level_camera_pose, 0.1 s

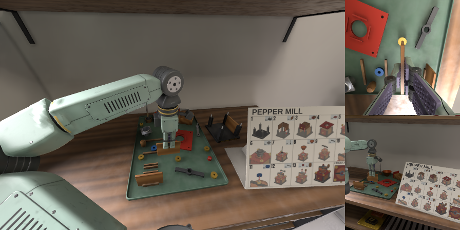R -14 346 310, 0 100 -1, 16 -1 -99, 5. Base. Camera 471, 0 57 83, 100 0 0
R496586328500600499516499401005 B500500500

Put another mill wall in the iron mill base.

R508584338500600500517500401000
